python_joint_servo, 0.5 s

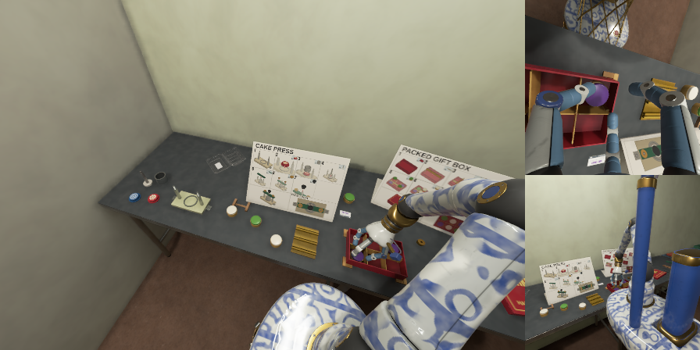R joints 34 43 18 108 -2 52 -93, 405 -78 85, -29 29 -91, 28 94 21, 55, tips 0 -36 147, 30 17 146, -31 18 147. Torso joints 588. Base. Camera 16 176 812, 65 21 -73, 31 -95 0
arm.servo_j([0.593, 0.754, 0.308, 1.889, -0.029, 0.912, -1.621])
arm.gripper.move(0.055)
arm.move_thumb(0.000, -0.036, 0.147)
arm.move_index(0.030, 0.017, 0.146)
arm.move_middle(-0.031, 0.018, 0.147)
torso.move(0.588)
base.move(0.000, 0.000, 0.000)

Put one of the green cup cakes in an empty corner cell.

arm.servo_j([0.572, 0.765, 0.320, 1.840, -0.042, 0.899, -1.631])
arm.gripper.move(0.065)
arm.move_thumb(0.000, -0.041, 0.147)
arm.move_index(0.035, 0.020, 0.146)
arm.move_middle(-0.036, 0.020, 0.147)
